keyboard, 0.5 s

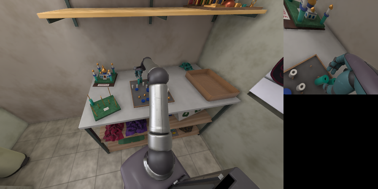R -30 554 799, 0 100 0, -56 0 83, 32, tips 15 23 125, 24 70 125, 6 70 126, -10 40 66, -22 39 60. Base. Camera 1466, 0 71 71, 100 0 0

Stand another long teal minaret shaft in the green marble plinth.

> a1 f20
